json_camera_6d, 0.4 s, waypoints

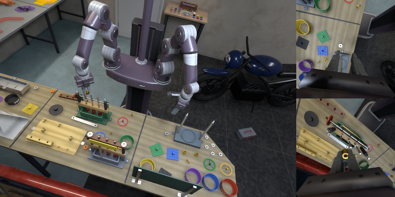R -382 -47 1075, -13 64 76, 85 -33 42, 18. L 165 71 1092, -29 57 77, 24 -73 64, 36. Base. Camera 1132, 13 -63 -77
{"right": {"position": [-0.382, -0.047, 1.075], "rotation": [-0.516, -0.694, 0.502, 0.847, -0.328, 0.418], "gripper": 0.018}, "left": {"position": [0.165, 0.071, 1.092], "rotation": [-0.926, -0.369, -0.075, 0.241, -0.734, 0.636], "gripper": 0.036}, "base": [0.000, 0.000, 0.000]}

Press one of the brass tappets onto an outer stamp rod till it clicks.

{"right": {"position": [-0.414, -0.060, 1.096], "rotation": [-0.514, -0.702, 0.492, 0.846, -0.324, 0.423], "gripper": 0.000}, "left": {"position": [0.165, 0.071, 1.092], "rotation": [-0.927, -0.369, -0.074, 0.241, -0.734, 0.635], "gripper": 0.036}, "base": [0.000, 0.000, 0.000]}
